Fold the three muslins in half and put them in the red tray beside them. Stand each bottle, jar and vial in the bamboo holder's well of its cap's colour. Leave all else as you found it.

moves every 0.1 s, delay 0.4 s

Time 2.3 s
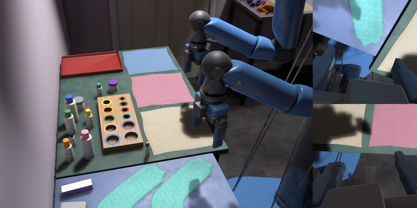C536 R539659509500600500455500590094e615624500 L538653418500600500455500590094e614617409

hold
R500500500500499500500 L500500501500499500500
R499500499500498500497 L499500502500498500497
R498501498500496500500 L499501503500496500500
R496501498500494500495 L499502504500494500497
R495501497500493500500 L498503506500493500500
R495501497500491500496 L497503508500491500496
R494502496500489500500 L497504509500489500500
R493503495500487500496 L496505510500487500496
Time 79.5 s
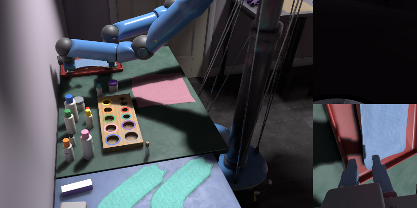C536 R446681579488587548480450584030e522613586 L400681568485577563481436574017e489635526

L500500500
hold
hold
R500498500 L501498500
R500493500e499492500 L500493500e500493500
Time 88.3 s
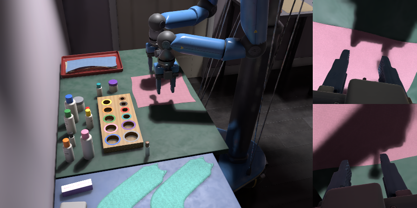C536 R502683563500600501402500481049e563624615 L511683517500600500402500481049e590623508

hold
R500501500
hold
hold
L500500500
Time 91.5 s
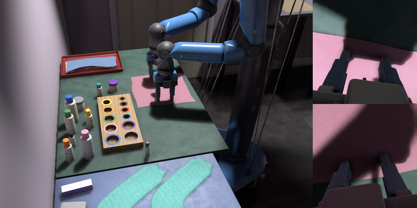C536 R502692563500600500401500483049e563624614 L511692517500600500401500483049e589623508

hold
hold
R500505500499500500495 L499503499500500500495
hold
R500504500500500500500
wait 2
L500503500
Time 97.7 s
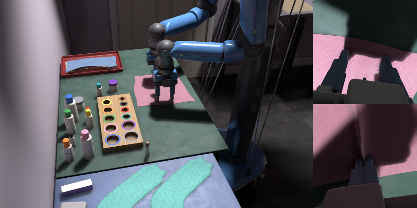C536 R502692563500600501401500483002e563624614 L511690516500600501401500483052e589623508

L499504502
L499503501
hold
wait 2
L500502500
L500503500
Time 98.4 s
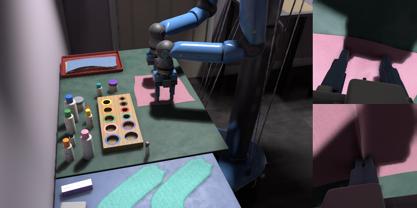C536 R502692563500600501401500483002e563624614 L510691517500600500401500483052e589623508

L500504500
L499504500
L499504500
hold
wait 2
L499503500
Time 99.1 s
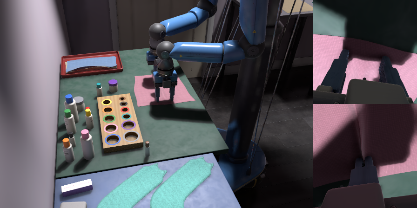C536 R502692563500600500401500483002e563624614 L510692517500600500401500483052e589623508

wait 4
L499503500500500500494
hold
hold
hold
L500504500
hold
L500503500500501500496
hold
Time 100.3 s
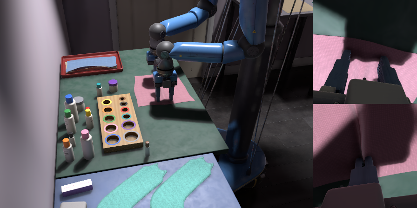C536 R502692563500600500401500483002e563624614 L510692517500600499401500483046e588623508

hold
hold
L499504500500500500495
hold
hold
L499503499
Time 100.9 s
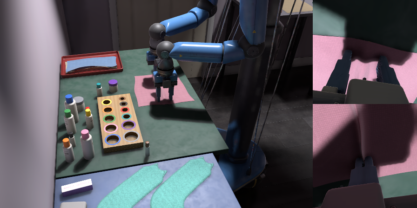C536 R502692563500600500401500483002e563624614 L510692517500600499401500484043e589623508

L499503499501500501496
hold
L500503500500500500497
hold
R499500500 L499500500
hold
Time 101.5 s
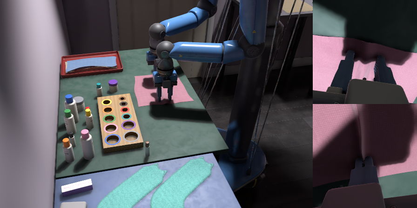C536 R502692563500600500401500483002e563624614 L510692517500600500401500484035e589623508

hold
hold
L500501500500500500503
hold
hold
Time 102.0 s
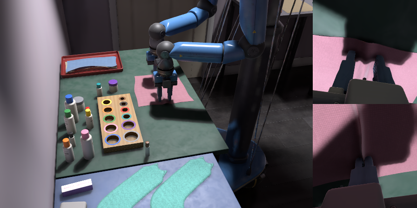C536 R502692563500600500401500483002e563624614 L510692517500600500401500484032e589623508

L500502500
L500503500500500500497
hold
L500504500
hold
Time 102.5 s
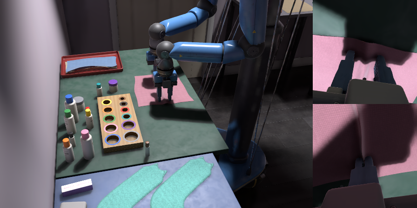C536 R502692563500600500401500483002e563624614 L510692517500600500401500484035e589623508

L500503500
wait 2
L500504500500500500496
hold
L500503500500500500495
hold
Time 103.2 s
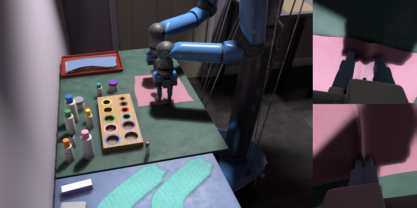C536 R502692563500600500401500483002e563624614 L510692517500600499401500484033e589623508

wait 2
L500504500501500500496
hold
L500503499500500500495
hold
L500504500500500500495
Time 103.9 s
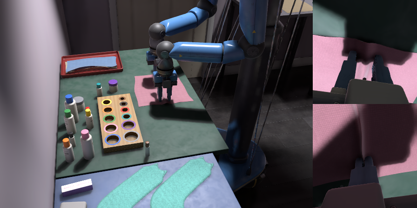C536 R502692563500600500401500483002e563624614 L510692517500600499401500484025e589623508

hold
L500503500500500500496
hold
L500503500500500500493
L500504500500500500493
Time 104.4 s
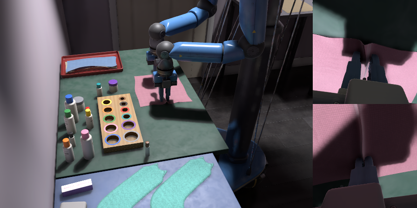C536 R502692563500600500401500483002e563624614 L510692517500600500401500484017e589623508

hold
hold
L500503499
hold
hold
hold
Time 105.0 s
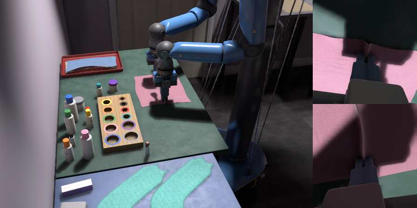C536 R502692563500600500401500483002e563624614 L510692517500600499401500484004e589623508

hold
L500504500
hold
hold
L500503499
hold
hold
hold
hold
L500504500
hold
hold
L500503499
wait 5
L500504500
hold
hold
L500503499
hold
hold
hold
hold
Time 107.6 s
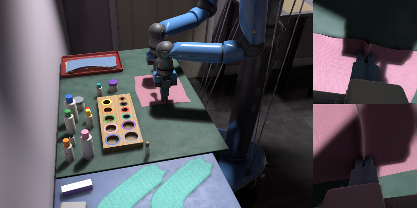C536 R502692563500600500401500483002e563624614 L510692517500600500401500484004e589623508

hold
hold
L500504500
hold
hold
L500503499
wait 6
L500504500
hold
hold
L500503499
hold
hold
hold
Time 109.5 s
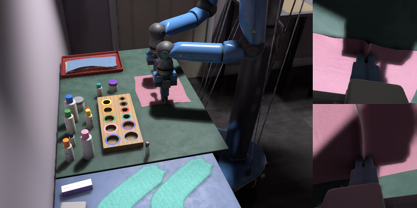C536 R502692563500600500401500483002e563624614 L510692517500600499401500484004e589623508

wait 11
L500500500
hold
L499500500500500500495
hold
L500500500
hold
hold
hold
L500500500500500500513
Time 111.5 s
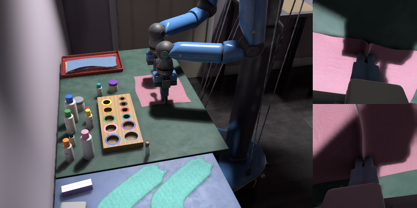C536 R502692563500600500401500483002e563624614 L510692517500600500401500484003e588623508

hold
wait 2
L500500500500500500492
L500500500500500500492
L500500500500500500492
hold
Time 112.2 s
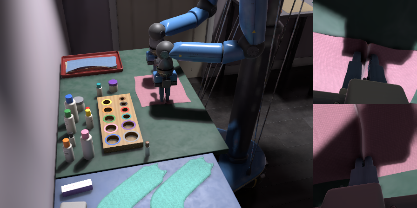C536 R502692563500600500401500483002e563624614 L510692517500600499401500484015e589623508

hold
L500500500500500500495
hold
hold
hold
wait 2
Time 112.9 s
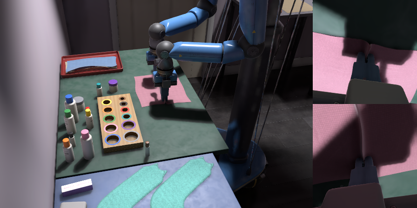C536 R502692563500600500401500483002e563624614 L510692517500600499401500484002e589623508

hold
R500499500
R500497500 L501499500501500500500
R500493500 L501496499
R500490500 L500492499
R500487500 L500487500
R500485500 L500484500
R500484500 L500484500
R500483500 L500483500
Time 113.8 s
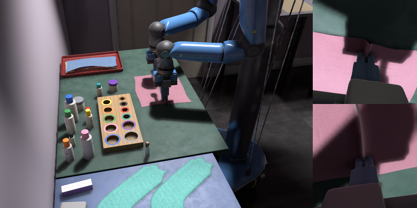C536 R502690563500600500401500483002e563624614 L510691517500600500401500484002e589623508

R500483500 L500482500
R501483500 L500483500
R501483500 L500483500
R500483500 L500483500
R499482500 L500483500
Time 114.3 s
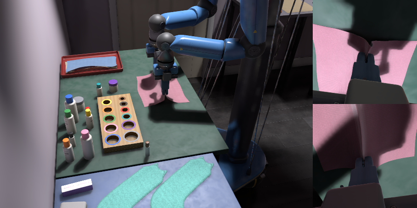C536 R502681563500600500401500483002e563624615 L510682517500600500401500484002e590623508

R500482500 L500482500
R500483500 L500482500
R500483500 L500483500
R500483500 L500484500
R500484500 L500485500
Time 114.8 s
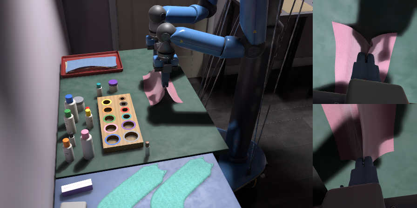C536 R502672563500600500401500483002e563624614 L510673517500600500401500484002e589623508

R500487500 L500487500
R500490500 L500489500
R500493500 L500492500
R500495500 L500495500
R500497500
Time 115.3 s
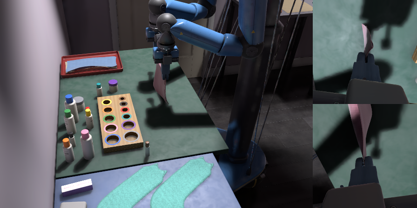C536 R502663563500600500401500483002e561624613 L510664517500600500401500484002e588623508

L500499500
hold
hold
hold
hold
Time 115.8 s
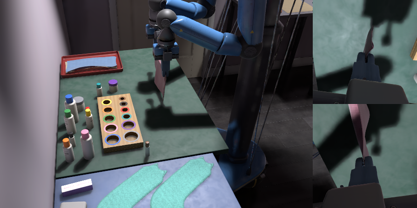C536 R502660563500600500401500483002e560624612 L510661517500600500401500484002e587623508

hold
hold
hold
hold
hold
